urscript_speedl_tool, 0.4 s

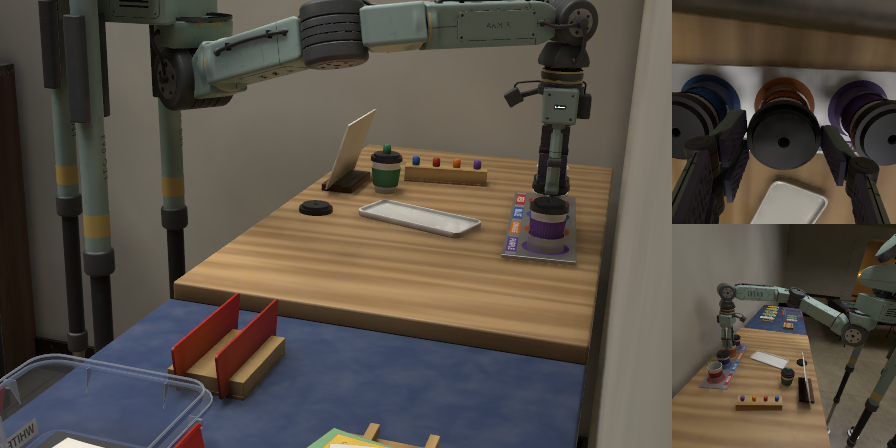R 354 349 1373, 0 100 0, -21 0 -98, 58. Base. Camera 445, 1 30 95, 100 -3 0

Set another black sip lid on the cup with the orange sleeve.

speedl(in_tool([-0.001, 0.000, 0.023, 0.00, 0.00, 0.00]), a=5)
rq_move(138)
set_base([0.000, 0.000, 0.000])
